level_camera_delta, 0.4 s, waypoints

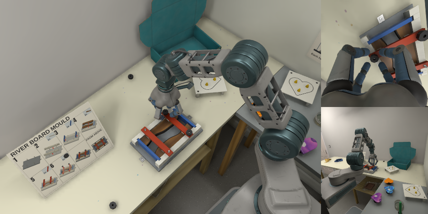R 13 981 637, 0 100 0, -49 0 -87, 42, tips 0 -31 157, 30 0 157, 0 30 157, -31 0 157. Base. Camera 1049, -1 83 56, 100 1 0

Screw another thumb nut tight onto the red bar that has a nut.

R500499500500402500481t500511500i489500500m500488500r512500500 B500500500
